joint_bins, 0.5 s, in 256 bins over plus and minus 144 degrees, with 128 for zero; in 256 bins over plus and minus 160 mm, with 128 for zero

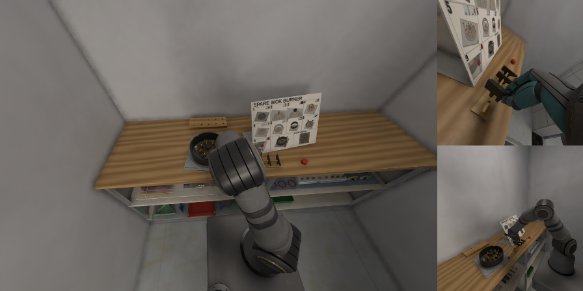R joints -58 29 -50 121 -32 46 134, 435 -51 91, 20 -11 -97, -9 -99 9, 0, tips 13 33 104, 19 46 105, 4 45 105. Torso joints 525. Base. Camera 17 154 693, 65 -5 -76, -7 -100 0

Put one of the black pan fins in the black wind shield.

131 123 131 120 130 140 103 0 128 128 128 128 128 128 128 128 128 128 128 128 128
